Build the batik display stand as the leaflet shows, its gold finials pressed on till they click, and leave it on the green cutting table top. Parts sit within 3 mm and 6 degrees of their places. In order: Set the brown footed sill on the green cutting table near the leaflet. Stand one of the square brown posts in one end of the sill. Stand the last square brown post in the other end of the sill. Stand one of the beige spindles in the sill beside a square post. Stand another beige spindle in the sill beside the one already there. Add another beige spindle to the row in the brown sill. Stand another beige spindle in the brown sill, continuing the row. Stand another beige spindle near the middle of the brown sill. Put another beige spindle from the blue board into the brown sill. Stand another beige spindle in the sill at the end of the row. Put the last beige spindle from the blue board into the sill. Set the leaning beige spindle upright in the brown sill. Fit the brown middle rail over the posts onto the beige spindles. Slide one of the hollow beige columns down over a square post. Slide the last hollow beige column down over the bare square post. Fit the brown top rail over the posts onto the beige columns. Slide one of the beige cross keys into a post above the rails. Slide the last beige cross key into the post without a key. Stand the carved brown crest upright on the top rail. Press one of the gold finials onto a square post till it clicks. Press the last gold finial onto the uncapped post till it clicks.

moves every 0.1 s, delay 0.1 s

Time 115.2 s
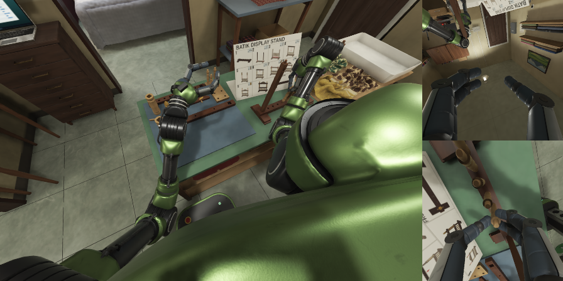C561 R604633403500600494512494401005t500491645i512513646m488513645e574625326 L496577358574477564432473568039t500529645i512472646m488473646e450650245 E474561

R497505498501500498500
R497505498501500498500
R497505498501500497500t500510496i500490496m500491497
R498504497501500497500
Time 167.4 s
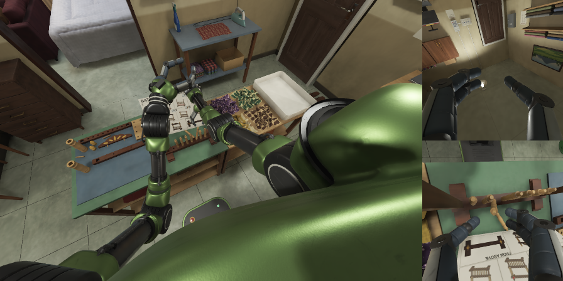C561 R476694387486590460411470465044t500469645i512530647m488530647e508622328 L475577364563477574423473558039t500529645i512472646m488473646e446650246 E474561

hold
hold
R499503496501500500500t500505500i500495500m500494500
R498508494
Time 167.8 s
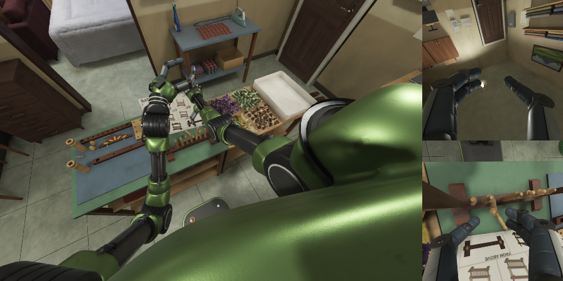C561 R476694387485590460411470465044t500469645i512530647m488530647e508622328 L475577364563477574423473558039t500529645i512472646m488473646e447650246 E474561

R497514491t500505500i500495500m500494500
R497517490501500500500t500505500i500495500m500494500
R497518490t500505500i500495500m500494500
R497517491t500505500i500495500m500494500
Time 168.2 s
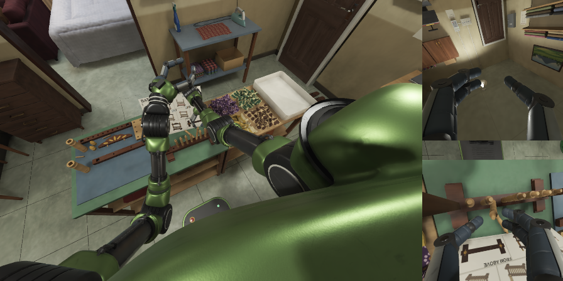C561 R475699385486591460411470464030t500476645i512523647m488522647e508623327 L475577364563477574423473558039t500529645i512472646m488473646e447650246 E474561

R498512492t500505500i500495500m500494500
R498508494t500505500i500495500m500494500
Rt500505500i500495500m500494500
Rt500505500i500495500m500494500
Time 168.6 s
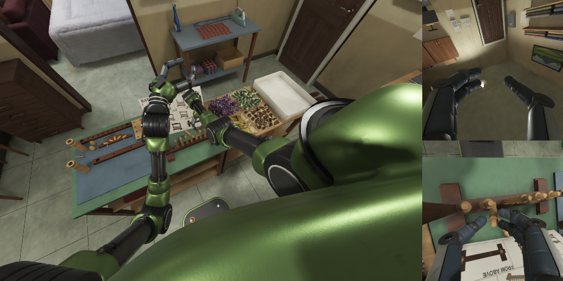C561 R474703383486591461411470464017t500482645i512518647m488515647e508624326 L475577364563477574423473558039t500529645i512472646m488473646e447650246 E474561

Rt500505500i500495500m500494500
Rt500505500i500495500m500494500
Rt500501500i500495500m500494499
Rt500503499i500498499m500497499
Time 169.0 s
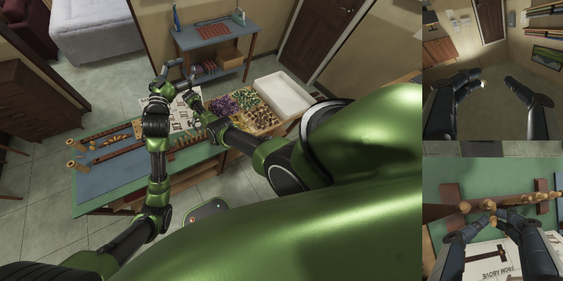C561 R474704383485591461412470464008t500486646i512513647m488510648e508624326 L475577364563477574423473558039t500529645i512472646m488473646e447650246 E474561

Rt500508496i500494497m500495497
Rt500513494i500492496m500492496
Rt500513494i500490496m500491496
hold
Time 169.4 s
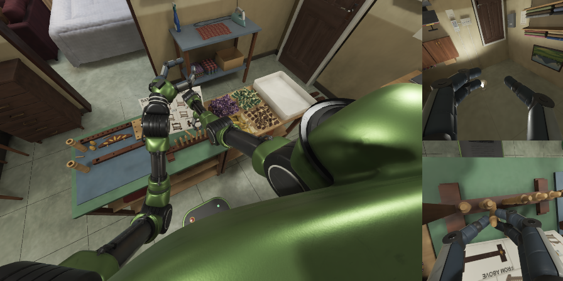C561 R474704383485591461412470464005t500488645i512512646m488508646e508624326 L475577364563477574423473558039t500529645i512472646m488473646e447650246 E474561

hold
R501499499m500493497
Ri500489496m500495498
R501498499
R501498498
hold
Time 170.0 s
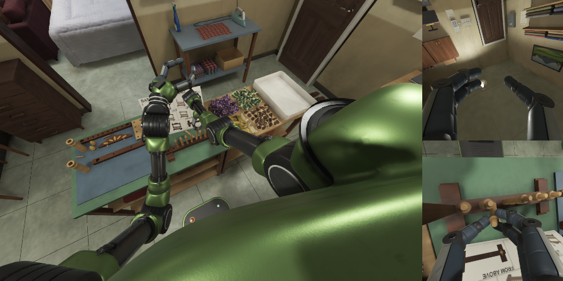C561 R474704383485591461412470464004t500488644i512513646m488506646e508624326 L475577364563477574423473558039t500529645i512472646m488473646e447650246 E474561

hold
hold
R501491498
R500483499501500500500
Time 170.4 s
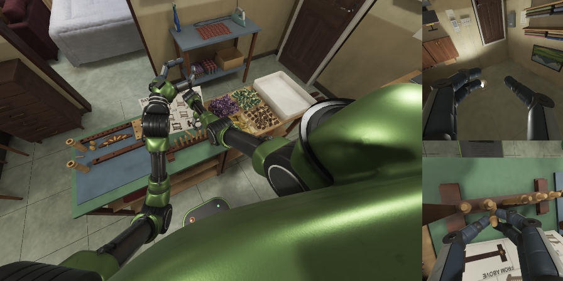C561 R474703383485591461412470464004t500488644i512513646m488506646e508624326 L475577364563477574423473558039t500529645i512472646m488473646e447650246 E474561

R497476502503501500500
R492474506506500501500
R484472515508494502500
R479471520508485502500
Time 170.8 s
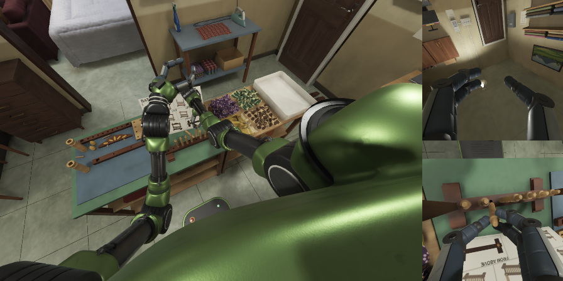C561 R473696384485592464412471463004t500489644i512513647m488506646e508626324 L475577364563477574423473558039t500529645i512472646m488473646e446650246 E474561

R481471514501474500500
R488474500494467498500t500510496i500488495
R497478481485464495500
R503483466481465494500
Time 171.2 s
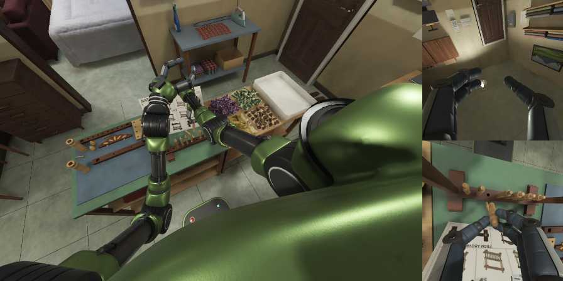C561 R467688388495592462425471440004t500488644i512513647m488506646e504622326 L475577364563477574423473558039t500529645i512472646m488473646e447650246 E474561

R506491460482464497500
R506500461487464503500
R505508471497463509500
R502512480508465514500
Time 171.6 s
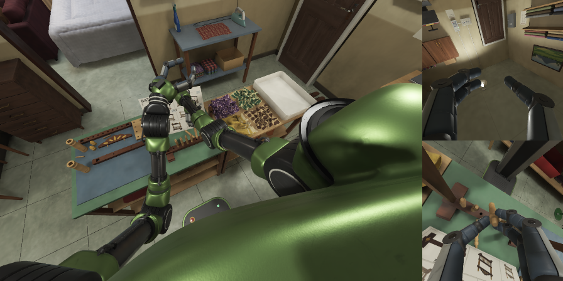C561 R469685376516584448453460421004t500488644i512513647m488506646e502624322 L475577364563477574423473558039t500529645i512472646m488473646e447650246 E474561

R501514489518468517500
R500515493524472519500
R501515496527477519500
R502515498526482519500
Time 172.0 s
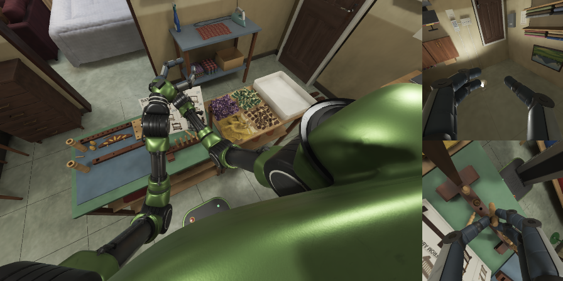C561 R469690373514595471492472404004t500488644i512513647m488506646e511639306 L475577364563477574423473558039t500529645i512472646m488473646e447650246 E474561

R502516499520488515500
R502517500513493510500
R501513500i500487494m500496498
R500508500
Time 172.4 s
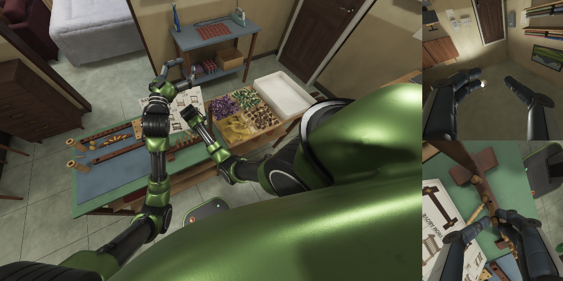C561 R469696374501600493508493401004t500488644i512513647m488506646e521649293 L475577364563477574423473558039t500529645i512472646m488473646e446650246 E474561

hold
hold
hold
hold
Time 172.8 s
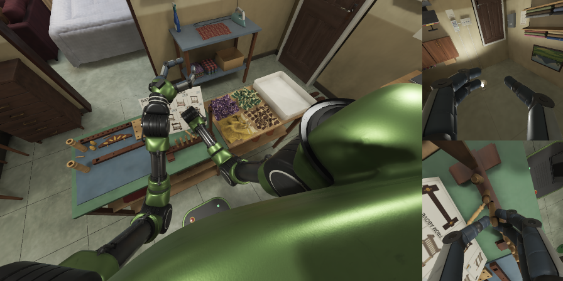C561 R470697374500600494509494401004t500488644i512513646m488506646e523649291 L475577364563477574423473558039t500529645i512472646m488473646e447650246 E474561

R501500498
R501502497
R502504497
R501505497
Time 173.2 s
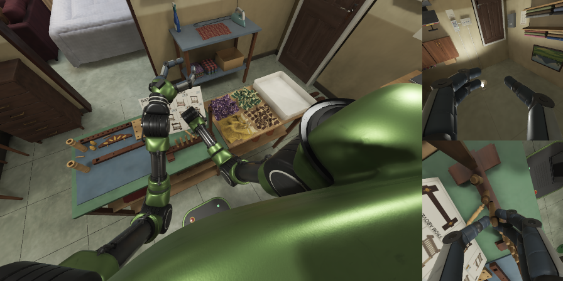C561 R470698374500600494509494401004t500488644i512513646m488506646e523649291 L475577364563477574423473558039t500529645i512472646m488473646e446650246 E474561

R501505498
R500505499
R500506499
R499506499500500499500
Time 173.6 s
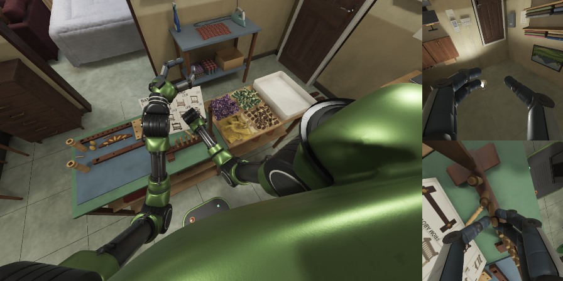C561 R470700373500600494509494401004t500488644i512513646m488506646e523650290 L475577364563477574423473558039t500529645i512472646m488473646e446650246 E474561

R499506499
R498505499
R499505499500500498500
R499505499
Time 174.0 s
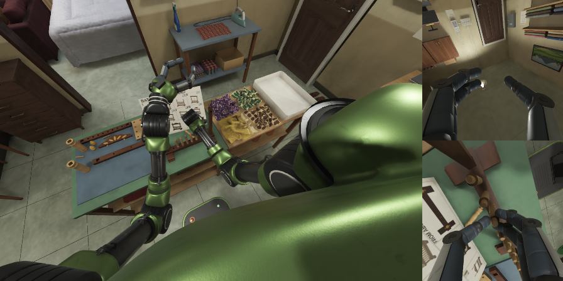C561 R470702373501600494509494401004t500488644i512513646m488506646e523650290 L475577364563477574423473558039t500529645i512472646m488473646e446650246 E474561

R499504499
hold
hold
hold
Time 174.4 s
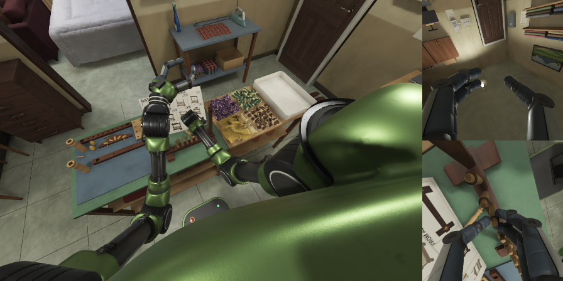C561 R469703374503600494509494401004t500488644i512512646m488506646e522649291 L475577364563477574423473558039t500529645i512472646m488473646e446650246 E474561

Ri500486494m500497499
hold
R500500499
R500501499
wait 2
R500500499t500507497i500489495m500498499
R500499499t500502499i500496499m500499500
Rt500499500i500501500m500501500
R500496499t500498500i500502500m500502500
R500487500t500497500i500503500m500504500
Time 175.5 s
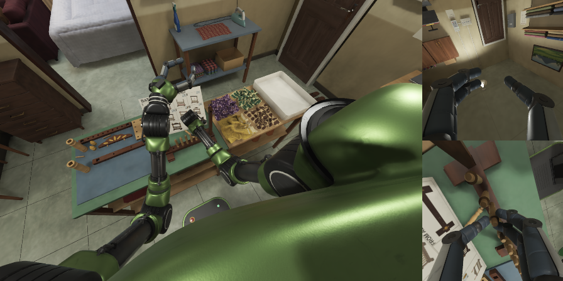C561 R469703374503600494509494401006t500487644i512514647m488507646e522649291 L475577364563477574423473558039t500529645i512472646m488473646e446650246 E474561

R500475500501500500500t500496500i500503500m500505500
R500462499505501500500t500491501i500509500m500516501
R501453496511502501500i500506500m500513501
R507443487517503504500
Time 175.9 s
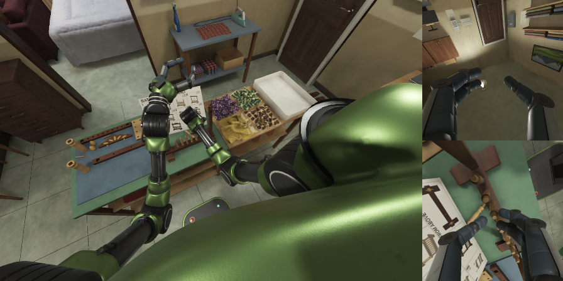C561 R469695374503600496508496400021t500480645i512520647m488516646e522649291 L475577364563477574423473558039t500529645i512472646m488473646e446650246 E474561

R514435477521502508500
R523431467520501511500
R528431462517499513500
R532433460513498514500
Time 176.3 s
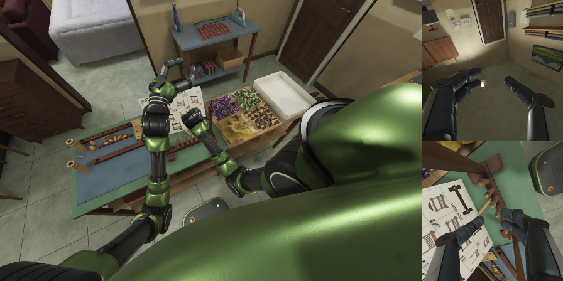C561 R474675368494598518505518402028t500477645i512522647m488522647e529653280 L475577364563477574423473558039t500529645i512472646m488473646e447650246 E474561

R532437460511497514500
R528447466508497512500
R522459472506497509500
R513475483503498506500
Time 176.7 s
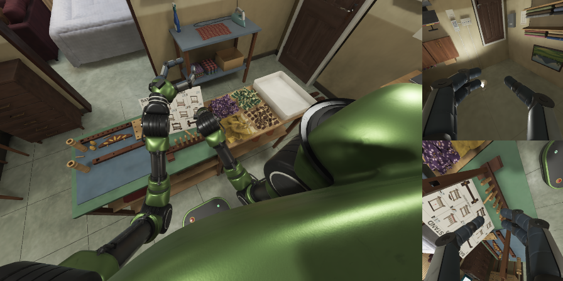C561 R483655356478593529505531405028t500477645i512522647m488522647e540655267 L475577364563477574423473558039t500529645i512472646m488473646e446650247 E474561

hold
R502496496
hold
hold
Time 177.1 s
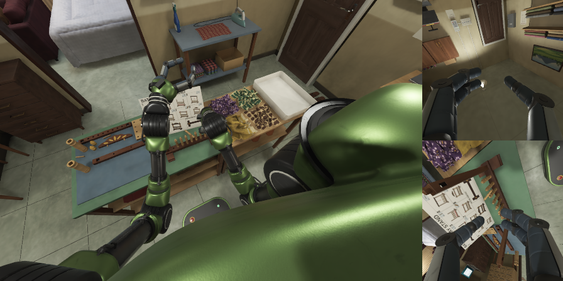C561 R485651353474592531505533406028t500477645i512522647m488522647e543655264 L474577364563477574423473558039t500529645i512472646m488473646e446650247 E474561

R500499499
R500500499 L500500498
R500503499e500504501 L500503498e500504500
R500508499e500509500 L500508498e500509500
R500514499e500516500 L500514499e500515501
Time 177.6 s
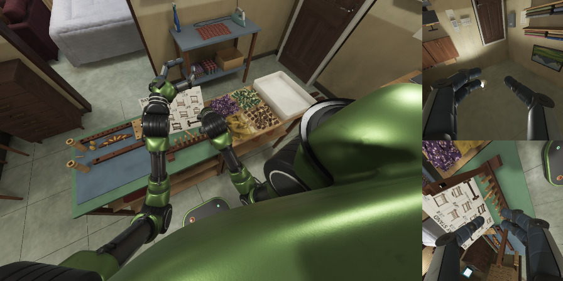C561 R485651353474592530505533406028t500477645i512522647m488522647e543655264 L474577364563477574423473558039t500529645i512472646m488473646e446650247 E474561

R500520499e500521501 L500520499e500521501
R500525499e500525500 L500525499e500525500
R500530499e502527498 L500530498e500528498
R500532499e502527497 L500532498e500528497
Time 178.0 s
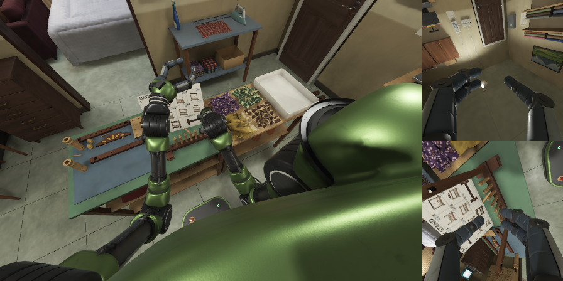C561 R485651353474592530505533406028t500477645i512522647m488522647e544654264 L474578364563477574423473558039t500529645i512472646m488473646e446649246 E474561

R500530498e502527498 L500530498e500528498
R500529498e501527499 L500528498e500527499
R500526499e500527500 L500525498e500527501
R500526499e500527500 L500526499e500527501
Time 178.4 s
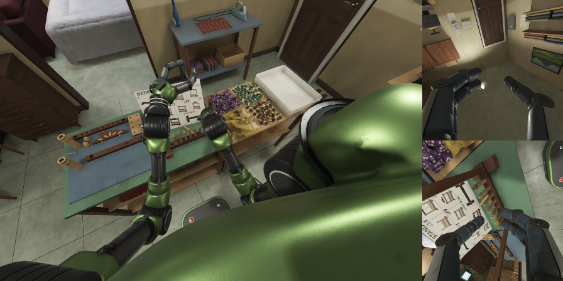C561 R485653353474592530505533406028t500477645i512522647m488522647e544654263 L474579364563477574423473558039t500529645i512472646m488473646e446649245 E474561

R500525499e499527501 L500525499e500527501
R500526499e500527500 L500526499e500527501
R500526499e499527501 L500525498e500527501
R500527499e500527500 L500527498e500527500
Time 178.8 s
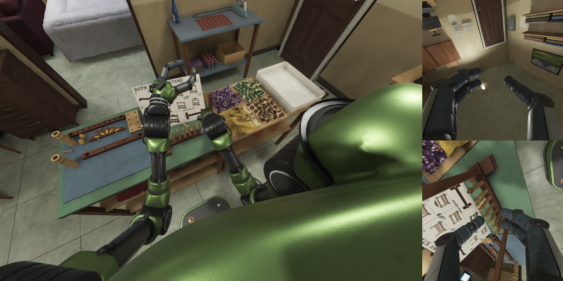C561 R485652353474592531505533406028t500477645i512522647m488522647e544654263 L474579364563477574423473558039t500529645i512472646m488473646e446649245 E474561

R500526499e500527500 L500526498e500527500
R500526499e500527500 L500526499e500527500
R500525499e499527501 L500525499e500526501
R500526499e500527500 L500526499e500527501
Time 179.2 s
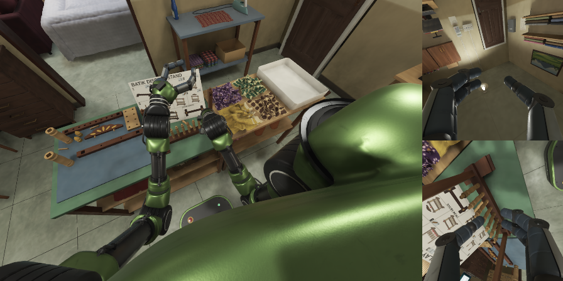C561 R485653353474592531505533406028t500477645i512522647m488522647e544654263 L474579364563477574423473558039t500529645i512472646m488473646e446649245 E474561

R500525499e499527501 L500526498e500527501
R500526499e500527500 L500527498e500527500
R500525499e500527501 L500525498e500527501
R500526499e500527500 L500525499e500527501
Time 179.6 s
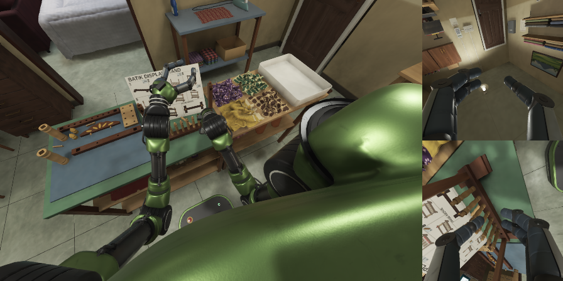C561 R485652353474592531505533406028t500477645i512522647m488522647e544654263 L474579364563477574423473558039t500529645i512472646m488473646e446649245 E474561

R500526499e500527501 L500525499e500527501
R500527499e500527500 L500526499e500527500
R500526499e500527500 L500526499e500527501
R500526499e500527500 L500526498e500527500
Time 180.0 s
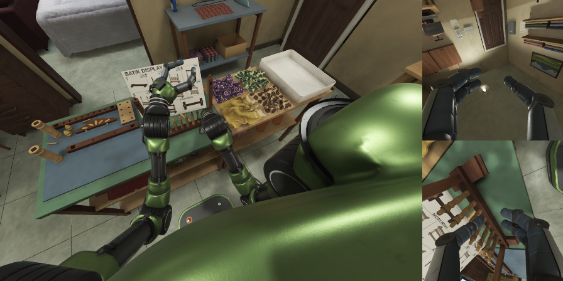C561 R485653353474592530505533406028t500477645i512522647m488522647e544654263 L474579364563477574423473558039t500529645i512472646m488473646e446649246 E474561

R500526499e500527500 L500526498e500527500
R500525499e500527500 L500526498e500527500
R500524499e499527501 L500525499e500526501
R500521499e498527503 L500522499e500526503
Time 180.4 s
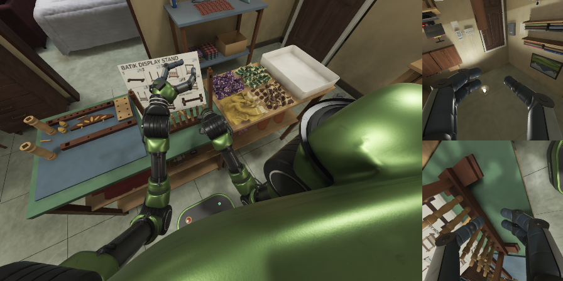C561 R485652353474592531505533406028t500477645i512522647m488522647e544654263 L474579364563477574423473558039t500529645i512472646m488473646e446649246 E474561

R500517499e497525504 L500517499e501523505
R500512499e498518503 L500511499e500516504
hold
hold
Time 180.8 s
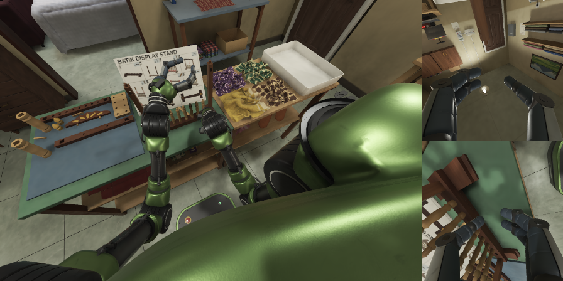C561 R485651353474592530505533406028t500477645i512522647m488522647e543655264 L474577364563477574423473558039t500529645i512472646m488473646e446650247 E474561

hold
L500501499499500499500t500501500i500499500m500498500
L499504502496501494500t500502500i500498500m500497500
L497508506492501487500
L495513512487502477500
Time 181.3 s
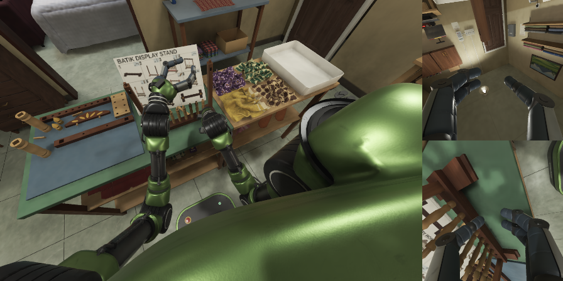C561 R485651353474592530505533406028t500477645i512522647m488522647e543655264 L474577364563477574423475558041t500530645i512471646m488471646e446650247 E474561

L493517516483502470500
L491520518481502465500
L491521519481501462500
L491521519481500461500
